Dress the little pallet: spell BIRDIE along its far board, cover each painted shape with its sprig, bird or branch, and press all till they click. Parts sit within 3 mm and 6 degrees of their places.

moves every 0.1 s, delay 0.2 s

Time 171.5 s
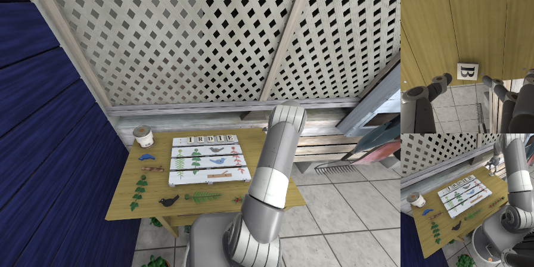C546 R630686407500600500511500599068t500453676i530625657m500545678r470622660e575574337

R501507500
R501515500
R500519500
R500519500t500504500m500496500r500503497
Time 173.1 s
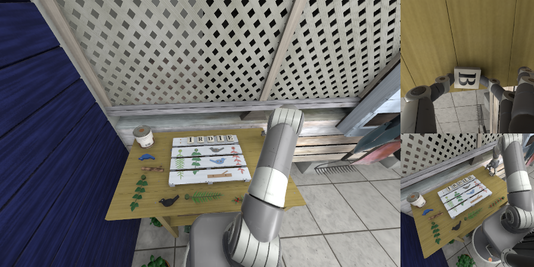C546 R630691407500600500511500599053t500461676i530610668m500537678r470612667e576577339

R500487500r500492505
Ri500495503r500492505
Ri500495503r500492504
hold
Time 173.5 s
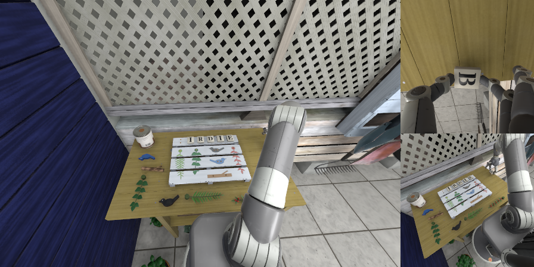C546 R630687407500600500511500599053t500461676i530605672m500537678r470604672e575575337

R498498499
R491489500r500496502
R480481502
R461478503500499500500
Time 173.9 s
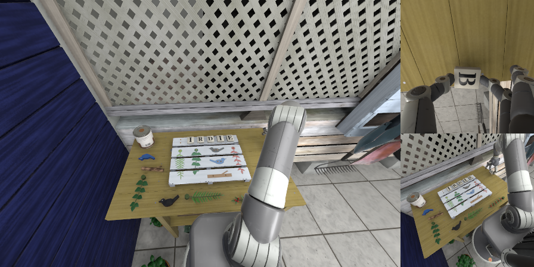C546 R628685407500600500511500599053t500461676i530601674m500537678r470597675e573573337

R446481502
R438488503499498500500
R436497503499498500500e464483497
R435501504500498501500e465486498
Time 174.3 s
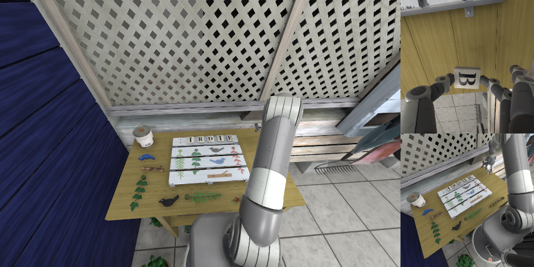C545 R607677408501600500509500600053t500461676i530601674m500537678r470595677e561562334

R436500504500498501500
R435499503499498500500
R436500503499498500500
R435500504500498500500
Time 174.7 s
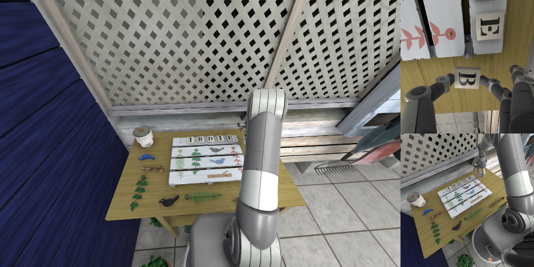C546 R574677410500600500506500600053t500461676i530601674m500537678r470595677e545556333

R435500503500498501500
R436500503500497501500
R436500504
R435500503500498500500
